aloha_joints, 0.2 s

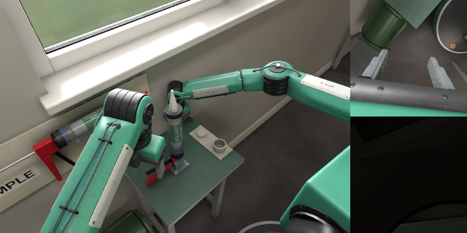R joints 85 -3 -100 51 -88 79 -123, 700 77 55, 1 0 -100, -5 -100 0, 12. L joints 124 73 -97 124 112 -105 0, 415 354 341, 1 -1 -100, -80 -60 0, 72. Torso joints 494. Base. Camera 98 443 844, 60 -36 -71, -55 -83 -5
[2.160, 1.277, -1.690, 2.169, 1.962, -1.828, 0.007, 0.65, 1.485, -0.053, -1.751, 0.892, -1.534, 1.372, -2.138, 0.11, 0.494, 0.000, 0.000, 0.000]

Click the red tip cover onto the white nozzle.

[2.160, 1.277, -1.690, 2.169, 1.961, -1.828, 0.007, 0.65, 1.552, -0.007, -1.726, 1.029, -1.512, 1.423, -2.064, 0.07, 0.494, 0.000, 0.000, 0.000]
